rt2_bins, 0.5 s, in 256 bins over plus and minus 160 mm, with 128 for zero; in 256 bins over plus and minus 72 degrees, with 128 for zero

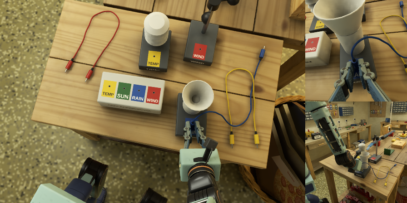R 421 -128 59, 62 32 -72, 47 -88 1, 13. Base. Camera 256 -83 1025, 19 10 -98, 46 -89 0

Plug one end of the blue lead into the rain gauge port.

0 128 128 129 128 128 128 211 128 128 128
